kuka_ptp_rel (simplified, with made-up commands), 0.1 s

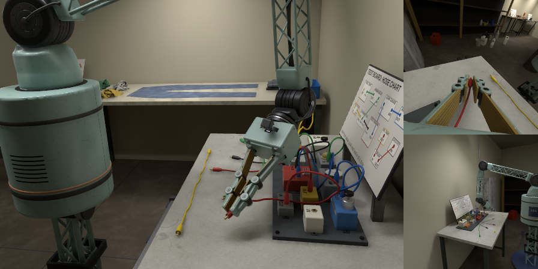R joints 85 67 109 -47 56 -6, -130 -538 70, -65 46 -60, 56 83 3, 12. Torso joints 348. Base. Camera -886 -612 501, 93 18 -31, 17 -98 -5

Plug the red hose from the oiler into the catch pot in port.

PTP_REL {A1 1.28, A2 -2.65, A3 1.35, A4 1.64, A5 -1.96, A6 -3.59}
GRIP(0.0)
